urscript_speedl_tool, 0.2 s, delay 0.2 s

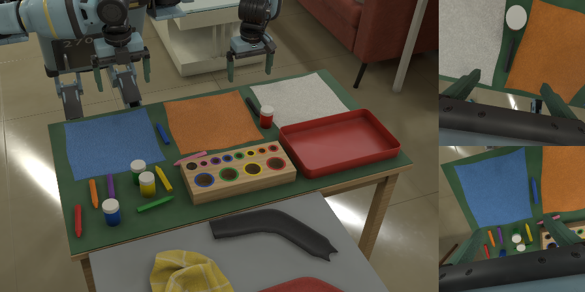R -234 747 1083, 0 100 0, 94 0 35, 110. L 101 847 1276, 0 100 0, -94 0 -35, 110. Base. Camera 1731, 1 67 75, 100 -1 0

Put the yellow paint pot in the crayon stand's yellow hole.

speedl(in_tool([0.000, 0.000, 0.000, 0.00, 0.00, 0.00]), a=5) # right
rq_move(0) # right
speedl(in_tool([0.000, 0.000, 0.000, 0.00, 0.00, 0.00]), a=5) # left
rq_move(0) # left
set_base([0.088, 0.153, 0.00])
